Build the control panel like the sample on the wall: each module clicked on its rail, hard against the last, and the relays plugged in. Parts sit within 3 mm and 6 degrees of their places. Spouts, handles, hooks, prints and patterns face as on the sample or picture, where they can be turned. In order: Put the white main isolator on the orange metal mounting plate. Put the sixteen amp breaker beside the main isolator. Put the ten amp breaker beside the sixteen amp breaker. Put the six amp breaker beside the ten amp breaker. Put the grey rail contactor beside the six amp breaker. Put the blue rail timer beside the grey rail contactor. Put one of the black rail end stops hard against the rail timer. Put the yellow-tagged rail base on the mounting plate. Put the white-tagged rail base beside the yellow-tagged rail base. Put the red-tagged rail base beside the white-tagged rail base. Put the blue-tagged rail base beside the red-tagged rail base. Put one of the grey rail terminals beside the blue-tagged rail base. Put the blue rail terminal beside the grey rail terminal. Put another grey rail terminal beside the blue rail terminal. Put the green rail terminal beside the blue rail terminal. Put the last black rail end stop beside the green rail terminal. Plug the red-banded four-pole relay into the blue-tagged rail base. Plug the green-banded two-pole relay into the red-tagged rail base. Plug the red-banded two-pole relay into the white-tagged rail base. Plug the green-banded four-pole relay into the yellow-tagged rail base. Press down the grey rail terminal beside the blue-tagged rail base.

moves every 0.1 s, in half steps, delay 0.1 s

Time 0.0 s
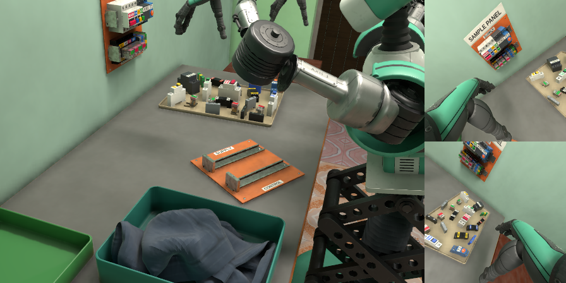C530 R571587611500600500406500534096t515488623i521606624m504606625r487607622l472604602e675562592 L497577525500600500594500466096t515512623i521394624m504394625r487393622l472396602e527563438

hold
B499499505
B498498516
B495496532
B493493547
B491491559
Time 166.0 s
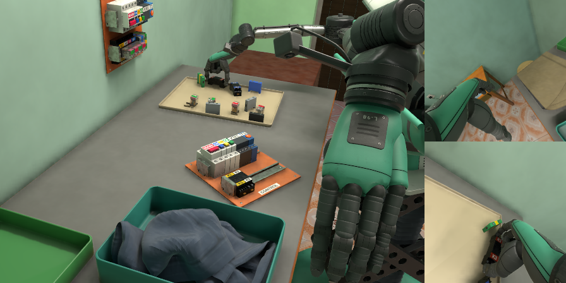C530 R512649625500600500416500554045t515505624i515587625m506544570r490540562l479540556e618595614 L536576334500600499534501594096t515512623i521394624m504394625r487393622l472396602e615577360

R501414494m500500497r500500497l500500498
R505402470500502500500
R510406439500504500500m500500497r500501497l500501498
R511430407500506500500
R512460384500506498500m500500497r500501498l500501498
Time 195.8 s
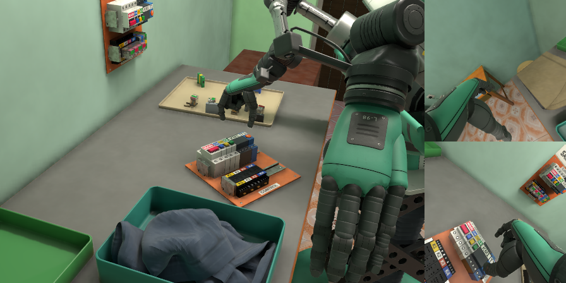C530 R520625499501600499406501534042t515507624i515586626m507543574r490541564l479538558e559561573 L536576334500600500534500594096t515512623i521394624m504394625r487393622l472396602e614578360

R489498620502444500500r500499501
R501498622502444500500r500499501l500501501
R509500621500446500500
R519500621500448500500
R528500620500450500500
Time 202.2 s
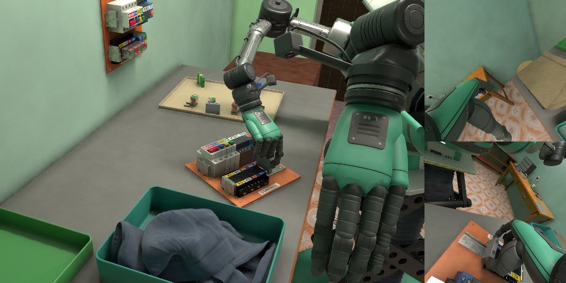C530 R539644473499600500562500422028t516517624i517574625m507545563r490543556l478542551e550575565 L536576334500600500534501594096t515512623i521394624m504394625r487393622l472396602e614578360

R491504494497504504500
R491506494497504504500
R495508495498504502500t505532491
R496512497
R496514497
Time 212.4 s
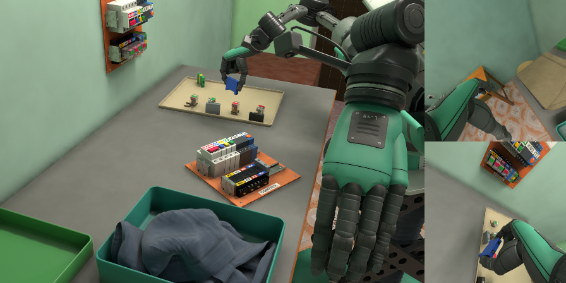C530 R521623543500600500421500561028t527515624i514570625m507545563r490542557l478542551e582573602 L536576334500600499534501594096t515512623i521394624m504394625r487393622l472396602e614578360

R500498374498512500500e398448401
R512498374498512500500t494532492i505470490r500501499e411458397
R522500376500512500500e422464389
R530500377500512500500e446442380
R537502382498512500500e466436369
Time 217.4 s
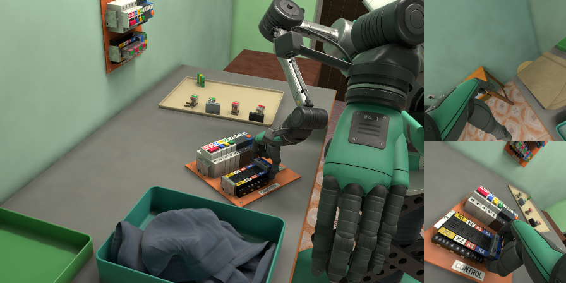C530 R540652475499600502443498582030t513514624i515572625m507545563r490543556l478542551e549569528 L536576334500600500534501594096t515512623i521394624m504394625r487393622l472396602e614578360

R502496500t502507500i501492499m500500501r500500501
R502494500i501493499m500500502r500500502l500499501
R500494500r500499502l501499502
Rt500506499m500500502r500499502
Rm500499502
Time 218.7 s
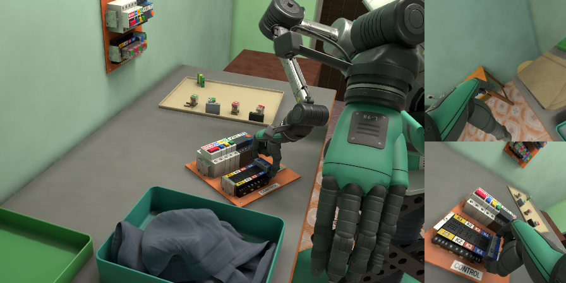C530 R540648475499600502443498582032t514512624i515574626m507544566r490542558l478541553e550566529 L536576334500600500534500594096t515512623i521394624m504394625r487393622l472396602e614578360

R497422506t500494500i500507500m500500501r500500501l501500501
R488420535500492500500t501493500i500511500m500499504r500498503l500500503e514452553
R477430569500482500500t501496500m500500506r500497504e519448586
R464456598500474500500t501500500m500500506l500500503e529448612
R460484615500470500500r500500502e535468627
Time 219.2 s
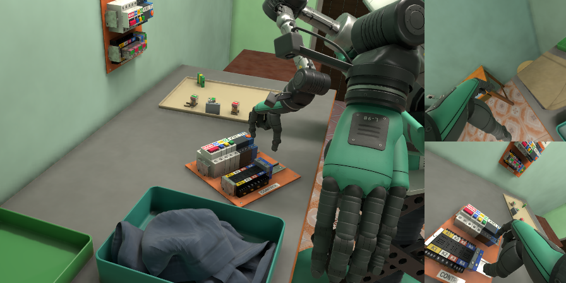C530 R536629484499600501436499577044t514505624i515585626m507543571r490539562l478541555e554554547 L536576334500600500534500594096t515512623i521394624m504394625r487393622l472396602e614578360

R457498619500468498500m500500502r500500502l500500502e539492638
R457500619500468498500e546516643
R457500619500468500500m500500501r500500502e558536647
R459500619500468500500r500501502l501499502
R459500619502468500500
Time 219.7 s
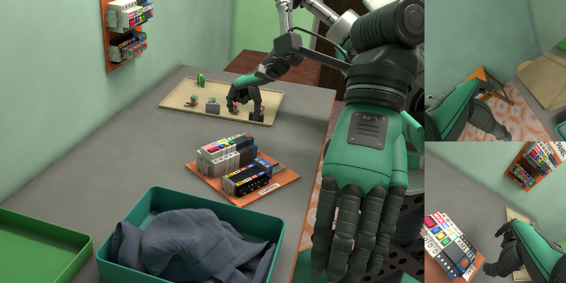C530 R525629516500600500416500554043t515507624i515586626m507544574r490539564l478540558e569560586 L536576334500600500534500594096t515512623i521394624m504394625r487393622l472396602e614578360

R457500619502468500500
R457500619500468500500
R457500619500468500500
R457504619500468500500
R460514613502470500500
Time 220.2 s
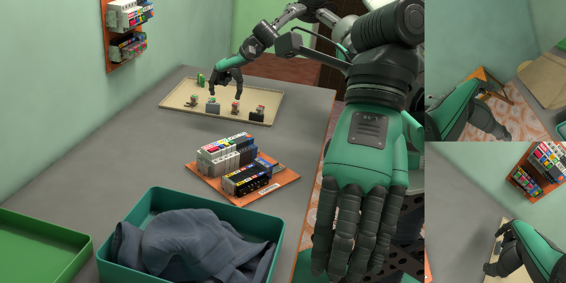C530 R513629548500600499404501526043t515507624i515586626m507544574r490540566l479540559e594580610 L536576334500600500534500594096t515512623i521394624m504394625r487393622l472396602e614578360

R471540580502478500500
R483560542502488500500
R494558515
R499542504
R502522500
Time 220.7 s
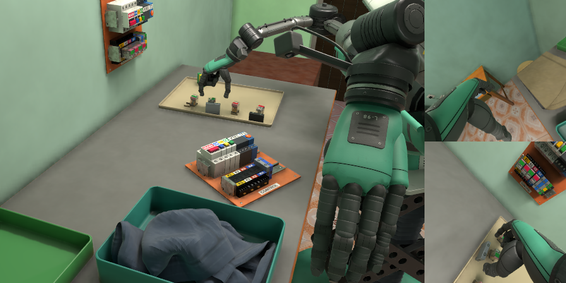C530 R508641564501600500401501513043t515507624i515586626m507544574r490540566l479540559e600587612 L536577334500600500534500594096t515512623i521394624m504394625r487393622l472396602e614578360

hold
R500500498
hold
hold
hold
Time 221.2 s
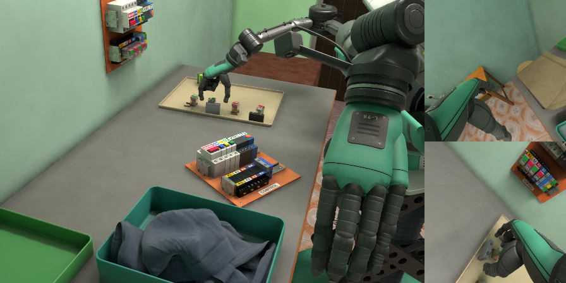C530 R508643563500600500401500513043t515507624i515586626m507544574r490540566l479540559e600587612 L536576334500600500534501594096t515512623i521394624m504394625r487393622l472396602e614578360

R500518500498498500500t500504500i500497500
R498536498
R498540500t500504500
R498532498t500504500i500496500
R500520498t500504500
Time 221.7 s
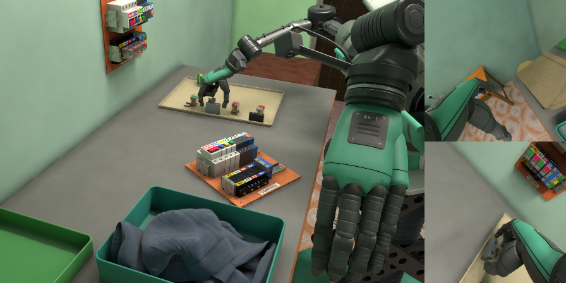C530 R507650563501600500401501512038t515510624i515583626m507544574r490540566l479540559e599587612 L536576334500600500534501594096t515512623i521394624m504394625r487393622l472396602e614578360

Ri500496500
Rt500503500i500495500
Rt500503500i500495500
Rt500504500i500494500
Rt500504500i500493500
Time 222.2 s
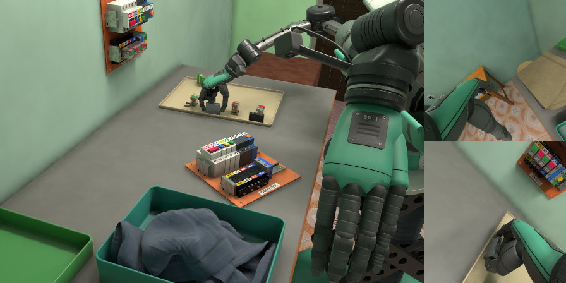C530 R507651563500600500401500512030t514515624i515576626m507544574r490540566l479540559e598587612 L536576334500600500534501594096t515512623i521394624m504394625r487393622l472396602e614578360

Rt501506500i501492499
Rt502518497i502482496m500500497r500501498l500500498
R500490500t503530493i504472491r500500497
R500476500t503533491i504470490m500500497l500500497
R503454496500502500500t503534490i504469489m500500497r499500497
R508432487500504500500m500500497r500500497l501501498
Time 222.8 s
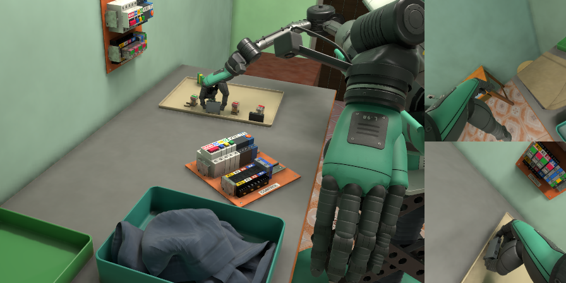C530 R507648563500600499401500512027t515516624i516573625m507544571r491540563l479540557e599587612 L536576334500600500534501594096t515512623i521394624m504394625r487393622l472396602e614578360

R515416470500508500500m500500497l501501498
R525410445500514500500t502533491i505468490m500500497r500500497l501501498
R533420422500520500500
R542442403500524498500m500500497r500501497l500500498
R547464392500528498500
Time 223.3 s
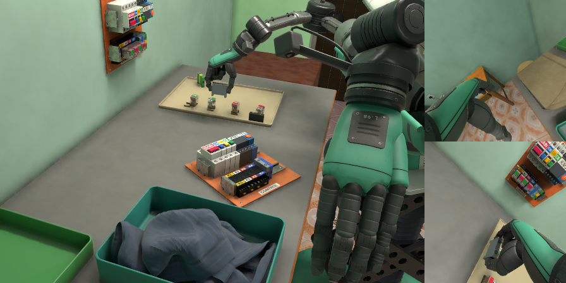C530 R513627549500600499403500525027t515517624i514574625m507544566r490540559l479541554e591579608 L536576334500600499534501594096t515512623i521394624m504394625r487393622l472396602e614578360

R548482386500530498500m500500497l500500498
R549494384500530500500i506468489m500501498r499501498
R551500383500530500500
R551500384500530498500m500501499r499501499l500501499e409446384
R551500384498530498500e421452372
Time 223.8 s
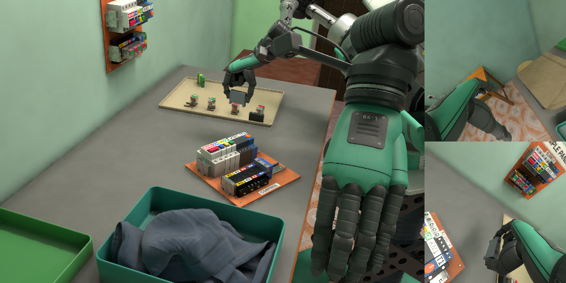C530 R527623518500600500414500550027t513517624i519574626m507545563r490542556l479541552e566563585 L536576334500600499534501594096t515512623i521394624m504394625r487393622l472396602e614578360

R551504384498528500500e439452359
R550514386498528500500e461446350
R545530392500528500500t507533491i500468489r500501499e475458350
R542548399500526500500e478492359
R535566418498520498500e477524387
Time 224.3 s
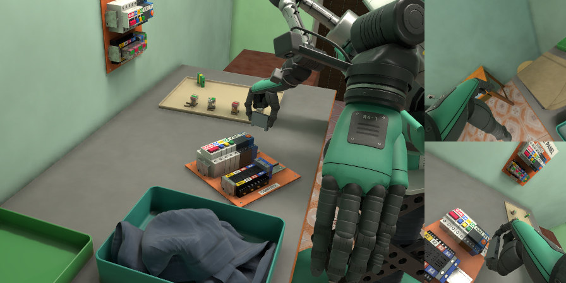C530 R540628488500600500430500572027t513517624i517574626m507545563r490542556l478542551e555553546 L536577334500600499534501594096t515512623i521394624m504394625r487393622l472396602e614578360

R525576447498514498500e480538422
R514570474498508500500e485536451
R506552489
R501528496
R502512500
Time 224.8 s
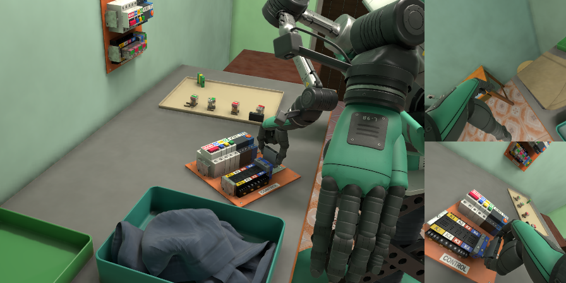C530 R544645477500600500438500578028t517517624i514573625m507545563r490543556l478542551e551561533 L536577334500600500534501594096t515512623i521394624m504394625r487393622l472396602e614578360

R502502500
Rt501533491
hold
hold
hold
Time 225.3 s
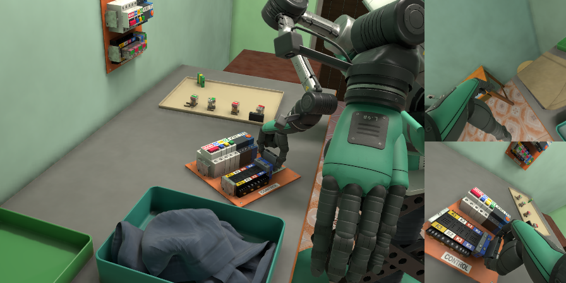C530 R544645477500600499437501578028t516517624i514573625m507545563r490543556l478542551e551561533 L536576334500600500534500594096t515512623i521394624m504394625r487393622l472396602e614578360

R494502497
R491506494500500498500
R491508493
R493508495500500498500
R496512497
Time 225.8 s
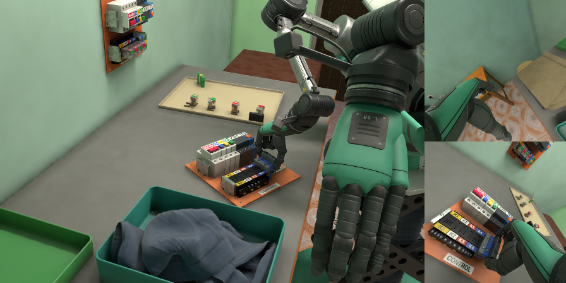C530 R543647476502600500437501578028t516517624i514573625m507545563r490543556l478542551e551563532 L536577334500600500534500594096t515512623i521394624m504394625r487393622l472396602e614578360

R498514498
R498516498
R498516498t501533491
R498518498
R498522500
